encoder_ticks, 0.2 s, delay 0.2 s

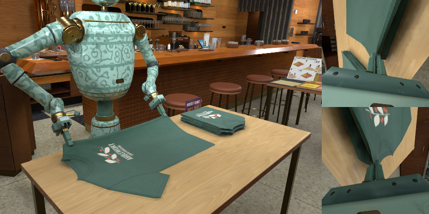R joints -27 69 -44 113 -29 -52 38, 236 -396 69, 69 -9 -72, 71 -8 70, 4. L joints -9 44 -50 116 -8 -59 -4, 308 211 72, 69 -8 -72, -72 9 -69, 3. Torso joints 486. Base. Camera 1234 -978 597, -60 74 -30, 77 63 3
1744,2837,1548,3337,1713,1455,2481,4,1948,2554,1482,3364,1952,1375,2001,3,486,0,0,2048

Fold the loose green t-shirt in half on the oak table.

1726,2776,1547,3268,1585,1462,2551,0,1909,2530,1485,3307,1816,1440,2062,0,486,0,0,2048
